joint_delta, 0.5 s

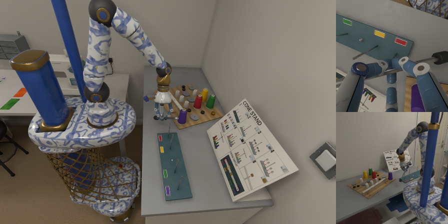R joints -8 7 0 133 -28 45 -48, 375 -37 1004, 2 -33 -94, 21 92 -32, 4, tips 0 -6 145, 6 3 145, -16 8 146. Torso joints 578. Base. Camera 286 -667 1603, 13 74 -66, 99 -10 9

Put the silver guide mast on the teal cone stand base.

R473538448522218562724502t500515491i479489484m523488486 B500500500
